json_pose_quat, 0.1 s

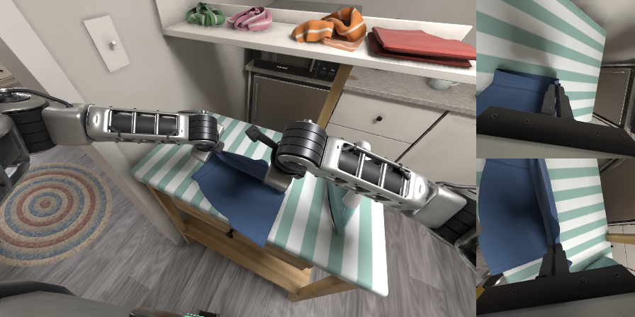R 413 -44 980, 45 5 -89, 85 -32 42, 3. L 510 163 937, 55 16 -82, 81 -33 48, 5. Base. Head 9 49. Camera 117 12 1353, 65 10 -75, 15 -99 0
{"right": {"position": [0.413, -0.044, 0.980], "rotation": [0.118, 0.786, 0.572, 0.202], "gripper": 0.003}, "left": {"position": [0.510, 0.163, 0.937], "rotation": [0.104, 0.767, 0.569, 0.279], "gripper": 0.005}, "base": [0.000, 0.000, 0.000], "head": [0.149, 0.850]}

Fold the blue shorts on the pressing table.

{"right": {"position": [0.393, -0.036, 0.969], "rotation": [0.142, 0.777, 0.575, 0.214], "gripper": 0.002}, "left": {"position": [0.500, 0.166, 0.931], "rotation": [0.133, 0.754, 0.574, 0.291], "gripper": 0.007}, "head": [0.149, 0.849]}
